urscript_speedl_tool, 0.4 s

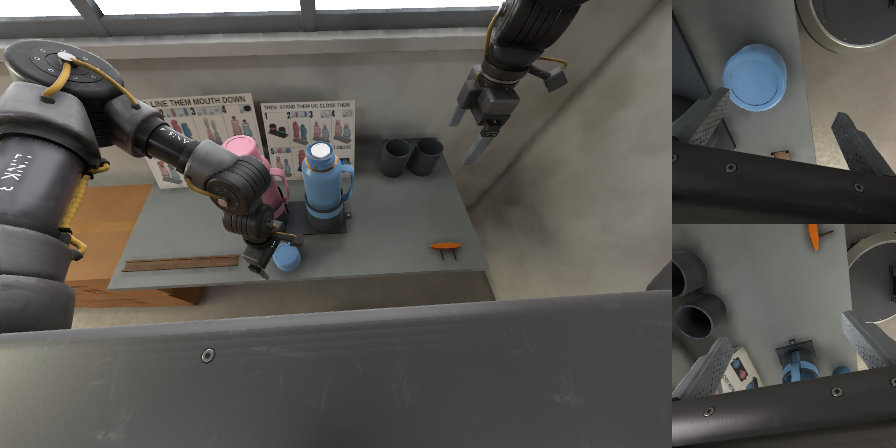R 274 331 402, 0 100 0, -1 0 -100, 110. L -169 583 226, 0 100 0, -36 0 -93, 104. Base. Camera 694, 0 87 49, 100 0 0

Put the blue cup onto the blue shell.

speedl(in_tool([0.000, 0.000, 0.000, 0.00, 0.00, 0.00]), a=5) # right
rq_move(0) # right
speedl(in_tool([0.000, -0.074, 0.039, 0.00, 0.00, 0.00]), a=5) # left
rq_move(15) # left
set_base([0.000, 0.000, 0.000])
